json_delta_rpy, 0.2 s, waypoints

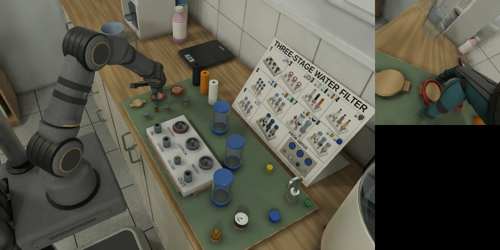R 450 304 28, 0 0 -100, 50 87 0, 68, tips 12 -1 104, 17 79 105, 3 80 105. Base. Camera 133 -571 822, 32 61 -72, 89 -46 -1

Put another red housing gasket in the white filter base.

{"arm": {"position": {"x": 0.0, "y": -0.2, "z": -0.1}, "grip": 0.81, "thumb": {"thumb_x": 0.0, "thumb_y": 3.0, "thumb_z": 0.0}, "index": {"index_x": 0.0, "index_y": -2.0, "index_z": 0.0}, "middle": {"middle_x": 0.0, "middle_y": -3.0, "middle_z": 0.0}}}
